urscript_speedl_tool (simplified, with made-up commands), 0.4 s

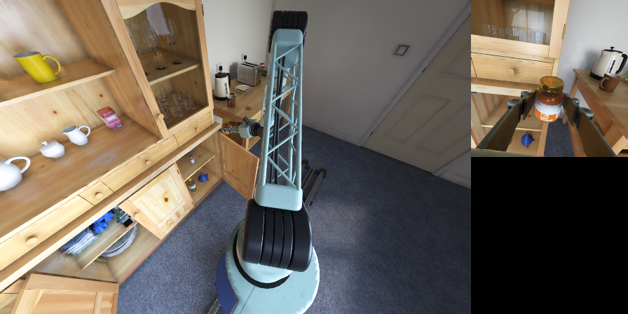R -55 713 948, -71 35 61, 65 0 76, 70. Camera 1584, 0 74 67, 100 0 0

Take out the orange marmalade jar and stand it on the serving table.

speedl(in_tool([0.047, 0.228, 0.044, -0.40, 0.00, 0.15]), a=5)
rq_move(167)
